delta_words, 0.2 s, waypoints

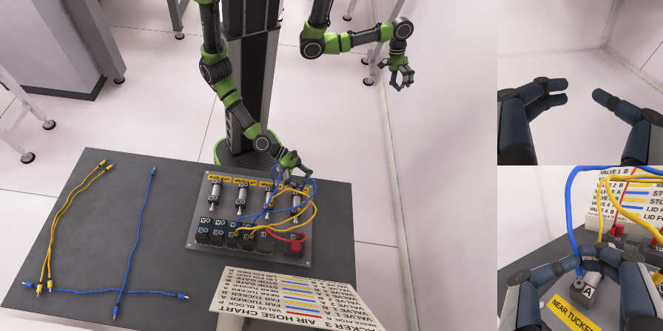R 232 962 477, 41 14 -90, -90 -11 -43, 0, tips 0 -9 126, 12 5 133, -12 10 131. L 659 828 867, 19 47 -86, 2 88 48, 31, tips 0 24 129, 12 -24 130, -12 -24 130. Base. Camera 1073, 2 86 51, 100 -2 0

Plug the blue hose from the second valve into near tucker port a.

R down 3 away 1 tipaway 2 tipleft 1t500510494i500486489m500488493 L right 0 open 1t500500500i500500500m500500500 B500500500
